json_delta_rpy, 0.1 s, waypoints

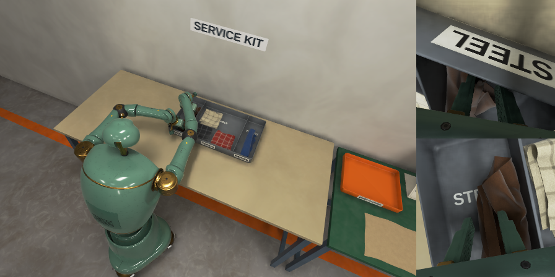R 782 -90 45, 40 -2 -92, -3 -100 1, 34. L 630 -79 23, 42 -18 -89, 3 98 -18, 28. Base. Camera -350 -571 1287, 60 17 -78, 36 -93 7

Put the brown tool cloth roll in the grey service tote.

{"right": {"position": {"x": -0.1, "y": 0.1, "z": -0.1}}, "left": {"position": {"x": -0.5, "y": -0.1, "z": -0.6}, "rotation": {"roll": -0.4, "pitch": -0.2, "yaw": 0.0}, "grip": 0.20}, "base": {"forward": 0.0, "left": 0.2, "turn_left": 0.0}}
